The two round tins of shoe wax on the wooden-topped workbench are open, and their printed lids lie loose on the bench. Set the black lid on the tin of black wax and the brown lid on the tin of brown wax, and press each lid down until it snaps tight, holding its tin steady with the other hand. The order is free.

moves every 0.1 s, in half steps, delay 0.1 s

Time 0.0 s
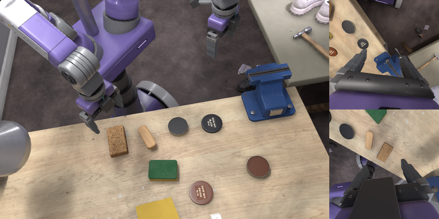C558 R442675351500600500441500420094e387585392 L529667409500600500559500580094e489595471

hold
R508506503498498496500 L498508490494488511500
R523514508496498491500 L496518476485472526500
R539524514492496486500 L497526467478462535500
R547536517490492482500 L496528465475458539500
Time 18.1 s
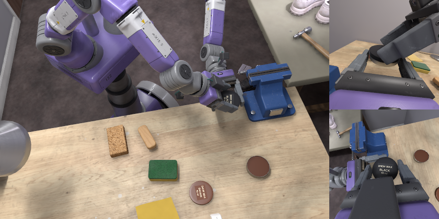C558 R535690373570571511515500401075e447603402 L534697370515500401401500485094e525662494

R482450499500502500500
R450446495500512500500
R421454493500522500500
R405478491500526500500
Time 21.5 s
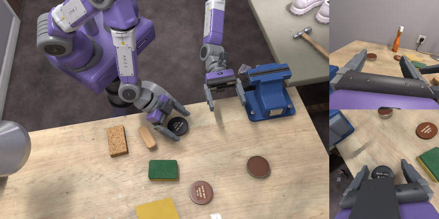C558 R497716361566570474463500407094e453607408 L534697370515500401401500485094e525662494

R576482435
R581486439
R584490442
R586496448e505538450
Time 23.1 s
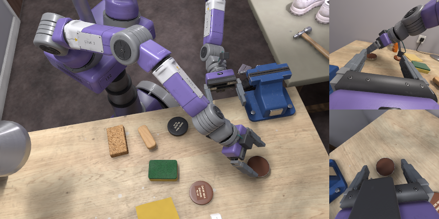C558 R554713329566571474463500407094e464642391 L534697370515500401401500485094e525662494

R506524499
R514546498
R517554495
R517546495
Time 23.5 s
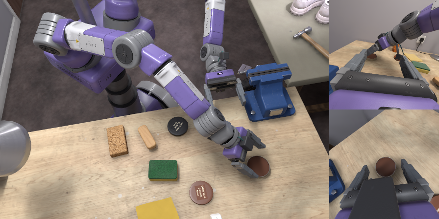C558 R556720329566571474463500407094e465651389 L534697370515500401401500485094e525662494

R511532495
R508520499
hold
hold
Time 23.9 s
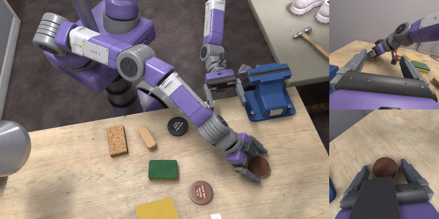C558 R558726328566571474463500407094e465658388 L534697370515500401401500485094e525662494

hold
R500500500
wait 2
R500500500500500500460
R500500500500500500460
R500500500500500500460
hold
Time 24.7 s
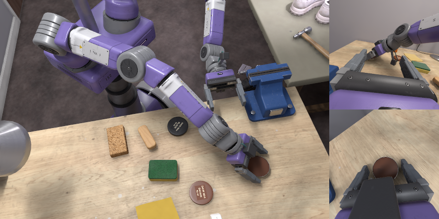C558 R558726328566571474463500407094e465659388 L534697370515500401401500485094e525662494

R500500500500500500460
R500500500500500500460
R500500500500500500490
R500500500500500500490
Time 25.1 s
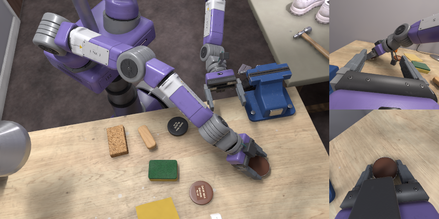C558 R558726328566571474463500407070e465659388 L534697370515500401401500485094e525662494

R496484502500498500490
R492458506
R484434518500492500500
R471422534500482500500
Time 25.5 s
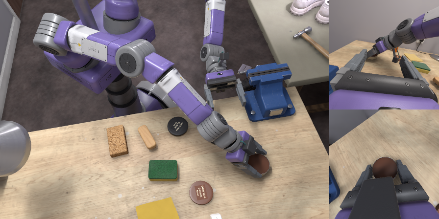C558 R556718330567570476466500406070e465648389 L534697370514500401401500486094e525662494

R465420550501476502500
R464422559501474502500
R467426564500472500500e460404508
R468430568500472500500e458414509
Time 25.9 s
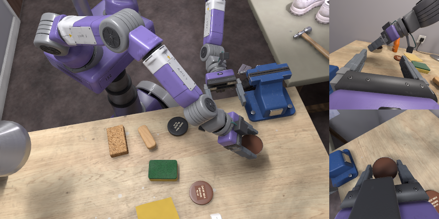C558 R549703340570570487482500402070e460629391 L534697370514500401401500486094e525662494

R467436571501474502500e460422517
R468438577501474502500
R465448580501474502500
R465456587500474500500
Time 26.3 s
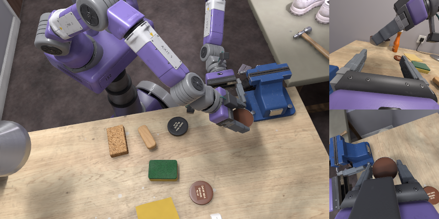C558 R541687359571571503504500400070e449607396 L534697370514500401401500486094e525662494

R469482581500478500500
R476516565501486502500
R485538541
R493540518
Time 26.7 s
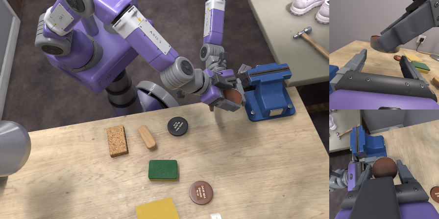C558 R536688372570571510515500401070e444602398 L534697370514500401401500486094e525662494

R497528503
R499512498
hold
hold
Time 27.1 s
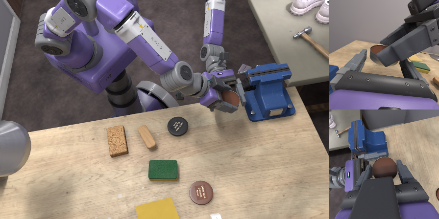C558 R536693373570571510515500401070e445603397 L534697370515500401401500485094e525662494

hold
hold
L500500500500500500460
L500500500500500500460
L500500500500500500460
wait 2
L500500500500500500460
L497500499500500500460
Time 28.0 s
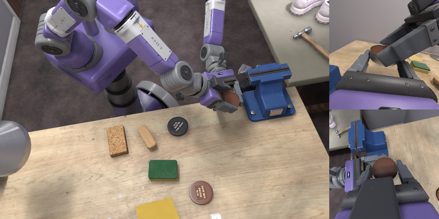C558 R536693373570571510515500401070e445603397 L534697370515500401401500485072e525662494

L497500499500500500490
R500500500499500498512 L500500500500500500490
L500500500500500500490
R500500500500500500500
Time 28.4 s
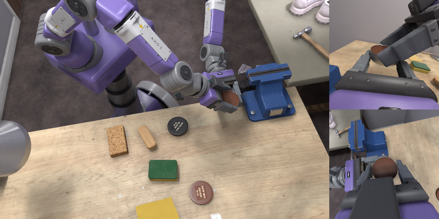C558 R536693373570571510515500401070e445603396 L534697370515500401401500485071e525662494

hold
hold
R500500500
R499484498500500500512
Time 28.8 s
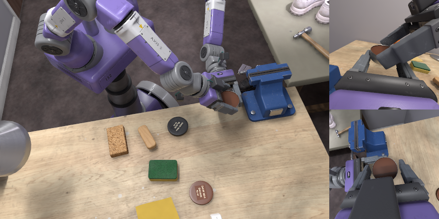C558 R536693373570571510515500401082e445603396 L534698370515500401401500485071e525662494

R498456496
R491442478
R475452448
R465476424
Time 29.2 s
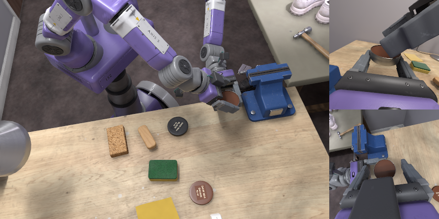C558 R534683370570571510515500401094e441599397 L534697370515500401401500485071e525662494

R460504413
R462524412
R461536414
R463542418
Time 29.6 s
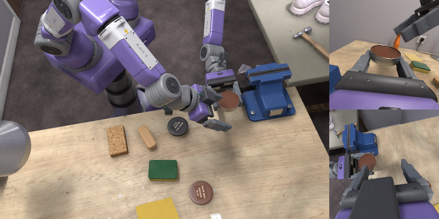C558 R526684353570571510515500401094e439602390 L534698370515500401401500485071e525662494

R463546418
R463548420
R464550422
R465552424
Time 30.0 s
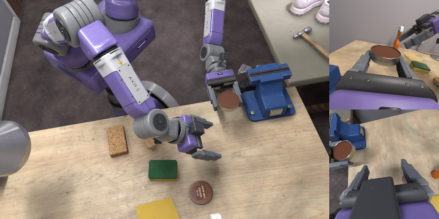C558 R517695333570571511515500401094e440614376 L534698370515500401401500485071e525662494

R465554424
R466554425
R467554429
R472548440
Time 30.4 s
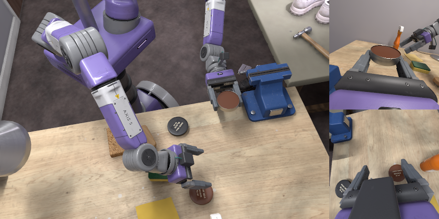C558 R510706318570571511515500401094e439624368 L534698370515500401401500485071e525662494

R478536453
R487522471
R494508487
R499500498
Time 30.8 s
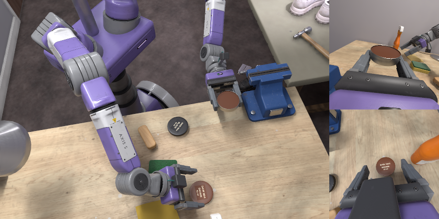C558 R505714308570571511515500401094e437636361 L534698370515500401401500485071e525662494

hold
hold
hold
R511522504
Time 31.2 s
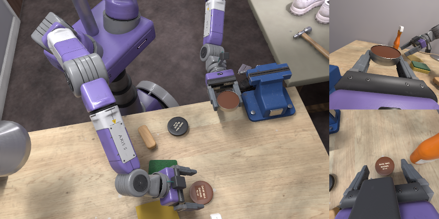C558 R505714307570571510515500401094e437636361 L534698370515500401401500485071e525662494

R519544509
R521552508
R519546503
R512534502
